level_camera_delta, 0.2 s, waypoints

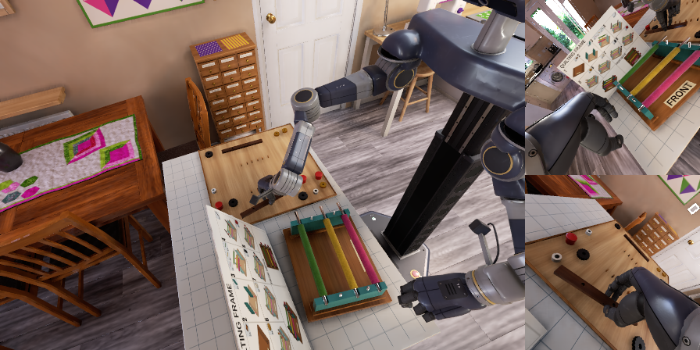R -59 793 554, 0 100 0, -52 0 86, 13, tips 15 32 124, 24 60 125, 6 59 126, -10 41 57, -22 40 52. L 288 663 165, 0 100 0, 100 0 -1, 32, tips 15 -23 124, 23 -70 125, 6 -70 125, -10 -40 66, -22 -39 60. Base. Camera 1715, -8 76 65, 99 10 0

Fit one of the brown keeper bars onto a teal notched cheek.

R524470487500482500487t502521493i498491497m500490495r500501499l500500499 L500500500500500500499t501500499i500500500m500500500r500500499l500500500 B500500500
